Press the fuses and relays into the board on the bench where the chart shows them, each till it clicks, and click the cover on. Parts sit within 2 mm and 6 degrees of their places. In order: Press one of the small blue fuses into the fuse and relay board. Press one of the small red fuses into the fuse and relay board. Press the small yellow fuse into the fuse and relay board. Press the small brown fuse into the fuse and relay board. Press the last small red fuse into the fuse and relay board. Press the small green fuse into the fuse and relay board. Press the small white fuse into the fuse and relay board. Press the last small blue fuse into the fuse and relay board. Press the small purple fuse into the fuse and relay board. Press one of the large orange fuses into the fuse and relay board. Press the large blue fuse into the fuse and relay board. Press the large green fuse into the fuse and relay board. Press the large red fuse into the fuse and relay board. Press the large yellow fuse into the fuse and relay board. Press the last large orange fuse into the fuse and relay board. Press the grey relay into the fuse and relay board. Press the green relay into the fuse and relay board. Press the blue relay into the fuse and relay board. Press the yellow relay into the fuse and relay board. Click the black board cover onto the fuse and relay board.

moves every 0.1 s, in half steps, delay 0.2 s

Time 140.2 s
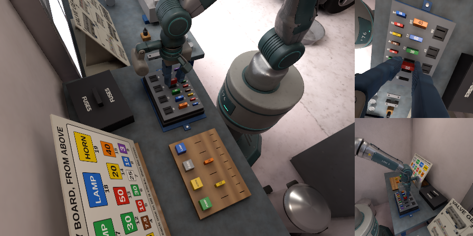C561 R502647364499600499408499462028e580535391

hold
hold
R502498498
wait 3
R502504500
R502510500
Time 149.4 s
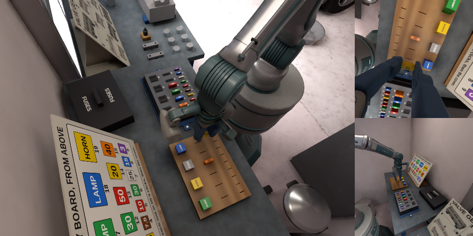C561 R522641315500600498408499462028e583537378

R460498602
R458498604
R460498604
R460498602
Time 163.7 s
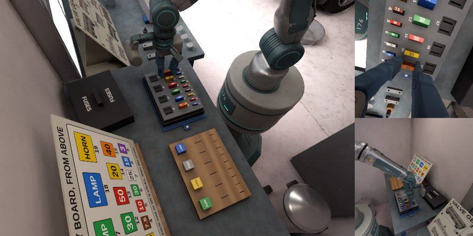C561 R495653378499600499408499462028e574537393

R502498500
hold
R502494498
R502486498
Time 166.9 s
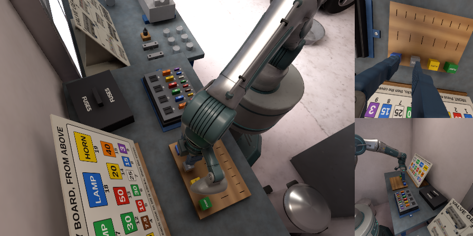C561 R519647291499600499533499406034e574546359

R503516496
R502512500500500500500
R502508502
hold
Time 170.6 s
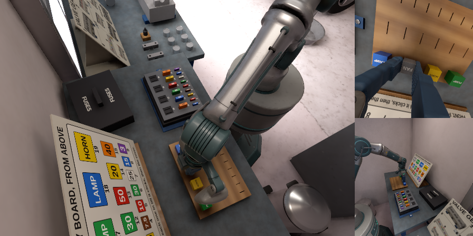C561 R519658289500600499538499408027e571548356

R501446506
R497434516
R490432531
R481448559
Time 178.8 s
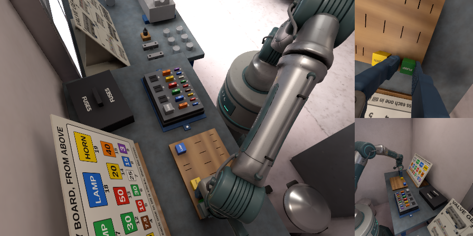C561 R530659262500600499538499408034e573558340

hold
hold
hold
R502484502
R502470502
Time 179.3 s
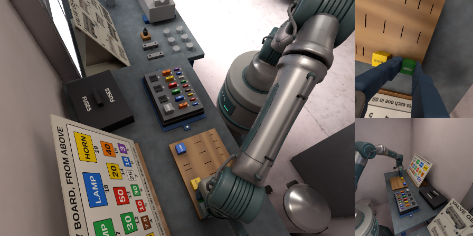C561 R530659262500600499538499408027e573558340

R502452502
R499442506
R494432521
R486434542
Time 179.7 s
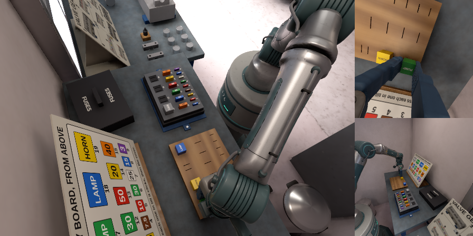C561 R530652262500600499538499408027e574556342

R476452573
R466478595
R463492607
R463496609
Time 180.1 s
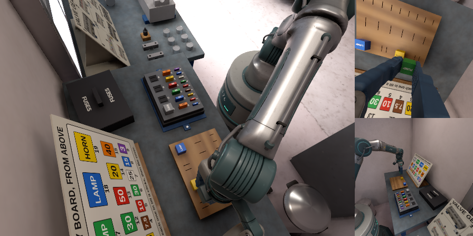C561 R525641276500600498538498408027e575548353

R463496607
R463496607
R461496607
R463496609
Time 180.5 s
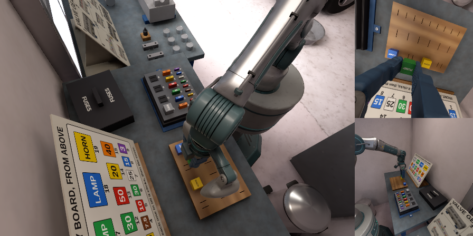C561 R516640298500600498538498408027e576542366

R463498609
R463498609
R461498607
R462496605
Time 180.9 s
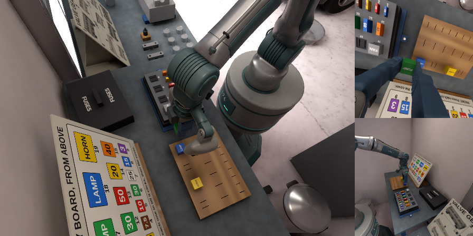C561 R508641321500600498538498408027e577539376

R466498595
R472502582
R480508561
R486516544
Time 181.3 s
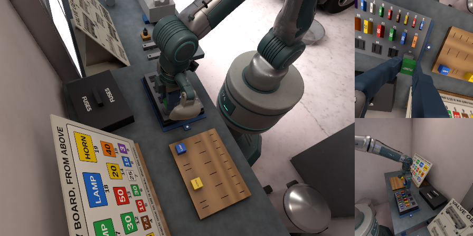C561 R500641341500600498538498408027e577537383

R491520527
R495522513502500500500
R501516504
R502510500
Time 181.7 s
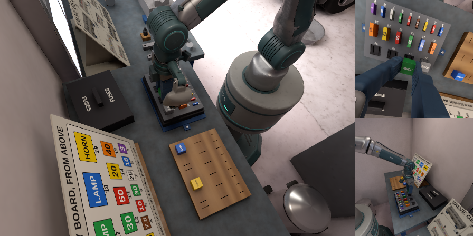C561 R498645348500600499538499408027e575538384

R502506500
hold
hold
R502498500
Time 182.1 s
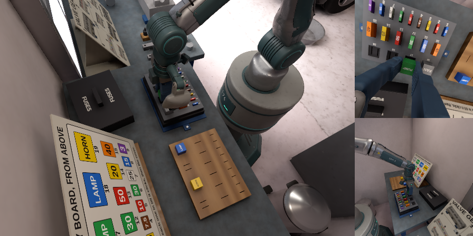C561 R498647348499600500538500408027e574538384

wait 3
R502502500
R502508500
R502512500
R502510502
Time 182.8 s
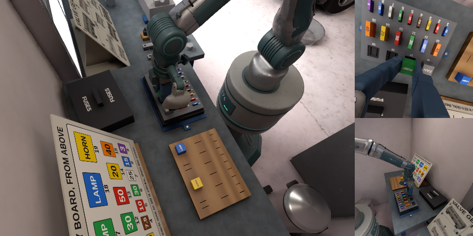C561 R498649347499600500538500408027e573538384

R502510502
R502512502
R502516502
R502518502
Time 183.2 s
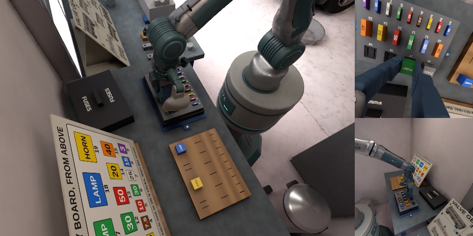C561 R498651347499600499538500408027e572539383

R502522502
R504526503
hold
hold
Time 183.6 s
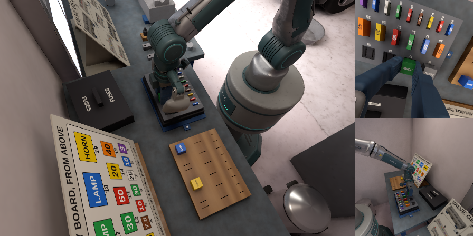C561 R498653347499600500538500408027e571539383

R504510503
R504502503498500498510
R504500503500500498507
R504498503
hold
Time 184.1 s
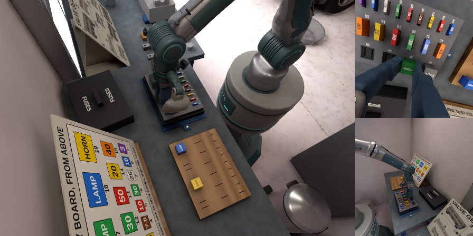C561 R498653347499600500538500408033e571539383

R502494500
R502484500
R504472499
R505462493
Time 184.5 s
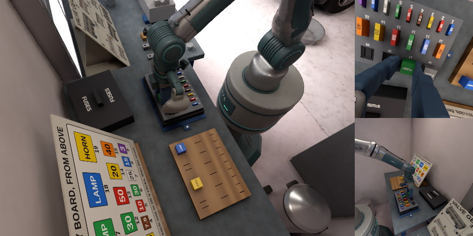C561 R498651347500600500538500408034e572539383

R508458481
R517468454
R526482428
R532494408
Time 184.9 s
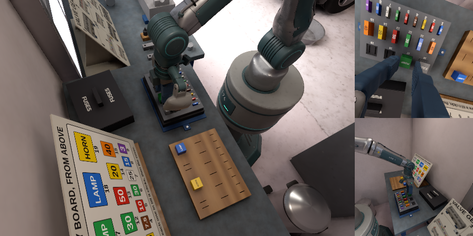C561 R500644342500600500538500408034e575538383

R533498400
R535498399498500500500
R535498403
R531504414
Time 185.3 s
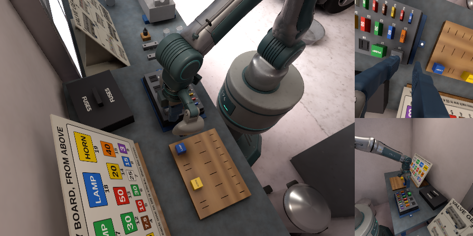C561 R507643322500600500538500408034e575540375

R526510428
R520518447
R513522464
R508524481498500502500
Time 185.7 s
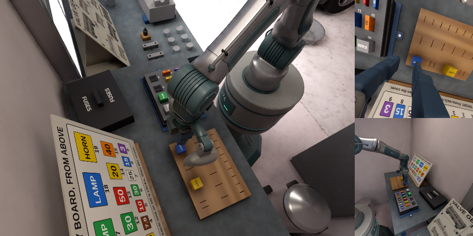C561 R513647304500600500538500408034e574543367

R503520493
R502516500
R502510502498500500500
R502506502
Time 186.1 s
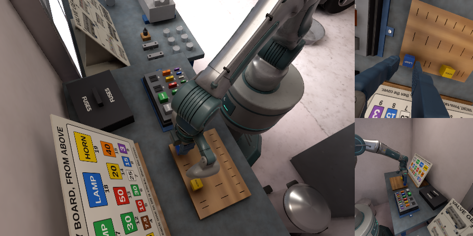C561 R513651302499600499538500408034e572544364

hold
hold
hold
R502506502
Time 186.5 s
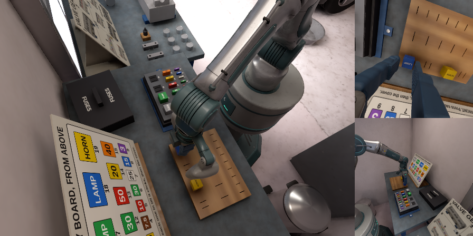C561 R513652302499600499538499408034e572544364

R502516502
R501522504
R501520504
R501516504
R501512504
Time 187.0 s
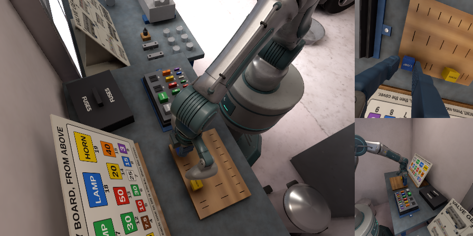C561 R513656303499600499538499408034e571545363

R501506504
hold
hold
R500498502500500500482
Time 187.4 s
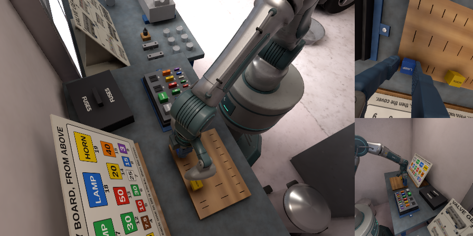C561 R513659303499600499538499408034e570546362

hold
R502498502
hold
hold
hold
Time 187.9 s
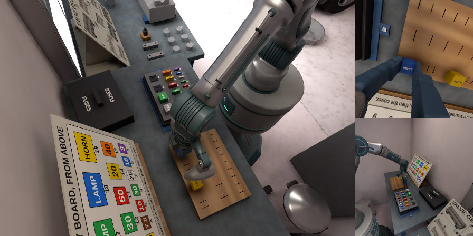C561 R513659303500600499538499408027e570546362

R502486502
R502472502
R502456502
R501448504
R495436513
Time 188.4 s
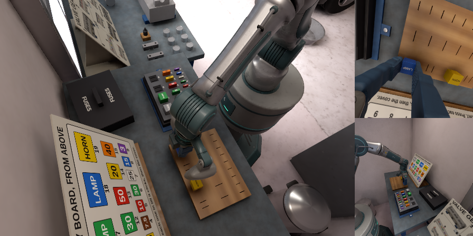C561 R513655303499600499538499408027e572544364

R490432531
R481450559
R474472585
R468488596
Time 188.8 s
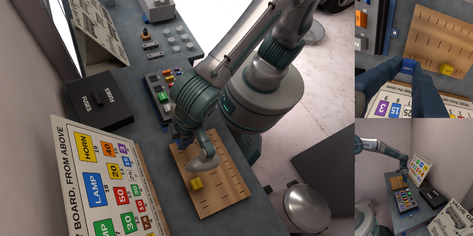C561 R511642307499600499538499408027e575541370

R467494598
R469498600
R469498600
R467496600
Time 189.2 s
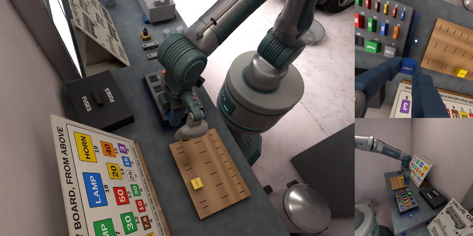C561 R504640327500600498538499408027e576538379

R467498598
R471500586
R476504573
R481512555
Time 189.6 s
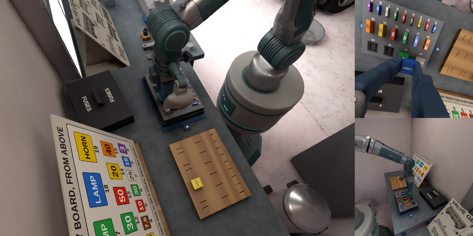C561 R497640348500600498538499408027e576537386

R488518541
R494520521
R498518510500500500500
R502516502
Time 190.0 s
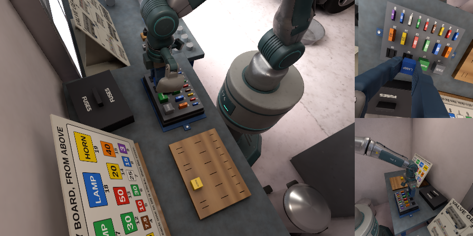C561 R493644358500600499538499408027e573538388

R502510500
R502506500
hold
hold
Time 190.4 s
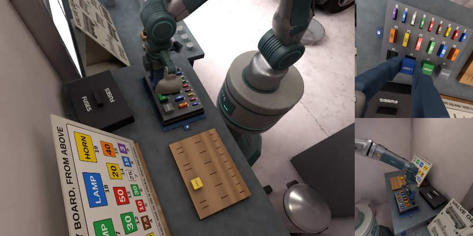C561 R493647359500600499538499408027e572538387

hold
hold
R502498500
R502498498
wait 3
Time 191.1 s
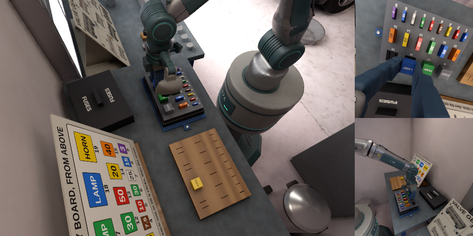C561 R493647359500600499538499408027e572538387

R502504500
R502510500
R502512500
R502510500
R502510500
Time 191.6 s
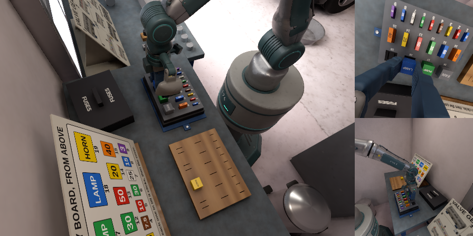C561 R493650359500600499538499408027e571539387

R502512500
R502516500
R502518500
R504522501
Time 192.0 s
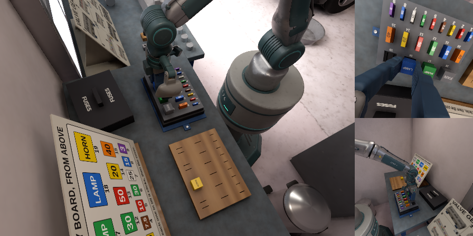C561 R493651359499600499538500408027e570539387

R504526501
R502524500
hold
hold
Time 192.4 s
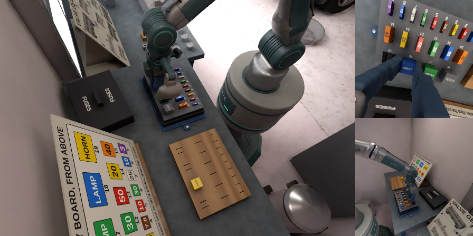C561 R493653359499600500538500408027e569539386

R504510501
R504502501498500498510
R504500501498500498507
R504498501
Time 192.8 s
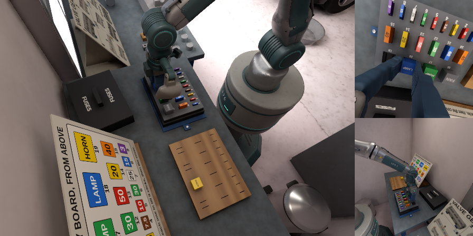C561 R493652359499600499538500408027e570539386

R502496500500500500500
R502494500
R502486498
R505476497
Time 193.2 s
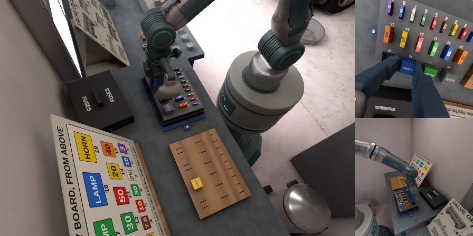C561 R493652359500600499538500408034e570539386

R505462493
R507456483
R518466459
R527482432
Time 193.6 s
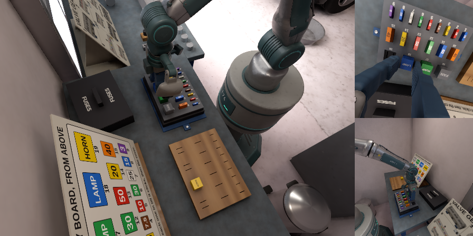C561 R494645356500600499538499408034e573538387

R533492413
R536496407
R538498405
R538500405
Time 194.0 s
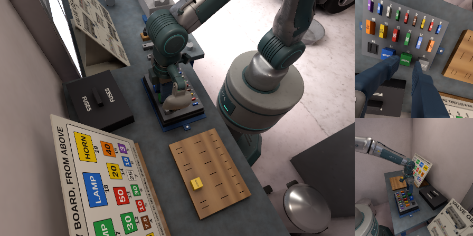C561 R501643337500600500538500408034e575538382

R536500405
R536498405
R536498405
R536498405
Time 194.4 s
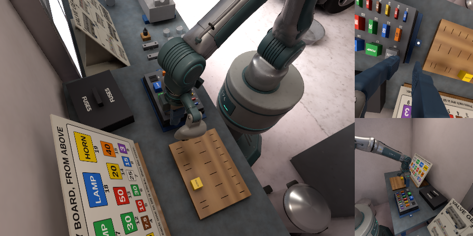C561 R508644319500600500538500408034e575540374

R536498405498500502500
R538498407
R538498407
R536498409
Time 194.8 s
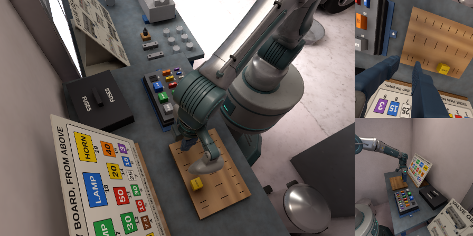C561 R517644296499600500538500407034e575543364

R532504418
R527510432
R520518451
R514522468
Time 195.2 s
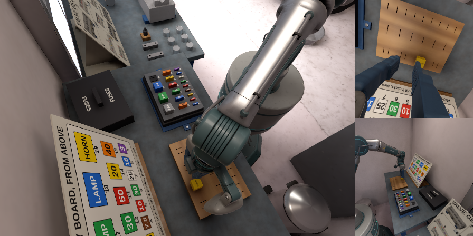C561 R523645279499600500538500408034e574548354

R507522483
R503520493
R502516500
R502510502
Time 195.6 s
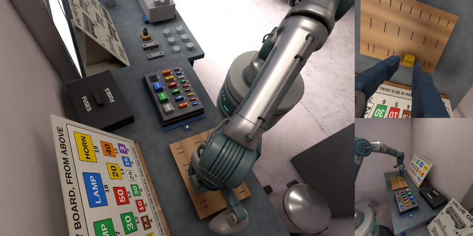C561 R525650275499600499538500408034e574551349

R502502502
R502500502
hold
hold
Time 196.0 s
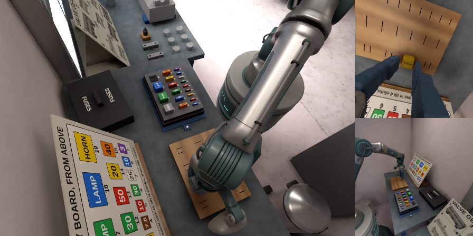C561 R525652275499600499538499408034e573551349

hold
hold
hold
R501496504
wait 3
R502508502
R501516504
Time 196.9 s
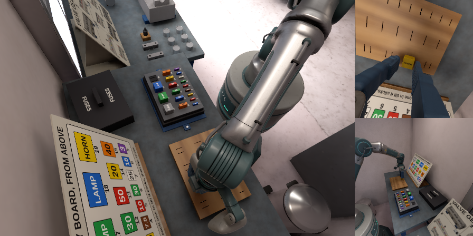C561 R525652275499600499538499408034e573551349

R501520504
R500520502
R500516502
R501512504
